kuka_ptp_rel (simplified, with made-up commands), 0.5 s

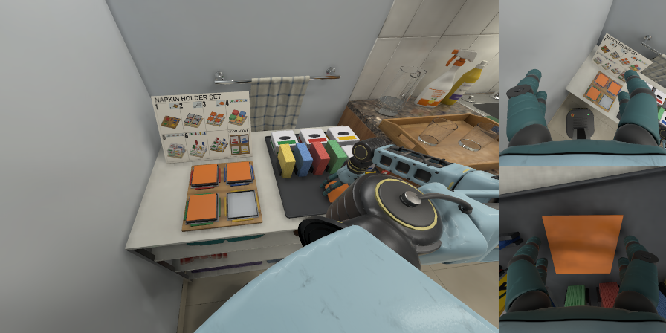R joints 95 135 -117 111 78 -69 -69, 150 -576 30, 0 0 -100, 67 75 0, 112, tips 18 -66 131, 19 65 131, -19 65 131, -19 -65 132. L joints 163 -6 -122 31 -40 101 -57, 445 30 709, 64 -7 -77, -4 -100 6, 112, tips 19 66 131, 19 -66 131, -19 -66 131, -19 66 131. Torso joints 704. Base. Head -41 49. Camera 110 -54 601, 49 -43 -75, -66 -75 0

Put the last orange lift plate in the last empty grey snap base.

R: PTP_REL {A1 -0.07, A2 -0.41, A3 -0.64, A4 -0.33, A5 -0.09, A6 0.71, A7 0.18}
R: GRIP(110.6)
R: SET_thumb({thumb_x 0.0, thumb_y 6.5, thumb_z 0.5})
R: SET_index({index_x 0.0, index_y -5.5, index_z 0.0})
R: SET_middle({middle_x 0.0, middle_y -5.2, middle_z -0.1})
R: SET_ring({ring_x 0.0, ring_y 5.5, ring_z 0.0})
L: PTP_REL {A1 -0.03, A2 -0.03, A3 0.00, A4 -0.05, A5 0.00, A6 0.01, A7 -0.01}
